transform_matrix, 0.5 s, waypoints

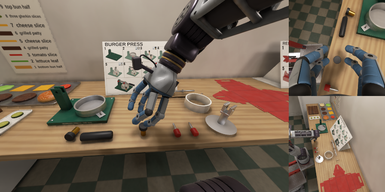R 547 93 96, 2 53 -85, 100 -4 0, 42, tips 19 -29 147, 18 29 146, -18 28 147, -18 -29 147. Base. Head -21 31. Camera 332 158 291, 80 -31 -51, -36 -93 0
matrix: 0.027 0.999 0.023 0.547 0.848 -0.035 0.529 0.093 0.530 0.005 -0.848 0.096; gripper: 0.042; thumb: 0.019 -0.029 0.147; index: 0.018 0.029 0.146; middle: -0.018 0.028 0.147; ring: -0.018 -0.029 0.147
base: 0.000 0.000 0.000
head: -0.364 0.541

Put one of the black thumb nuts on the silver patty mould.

matrix: 0.025 1.000 0.017 0.548 0.848 -0.030 0.529 0.091 0.529 0.001 -0.849 0.052; gripper: 0.043; index: 0.018 0.029 0.147; middle: -0.018 0.029 0.147
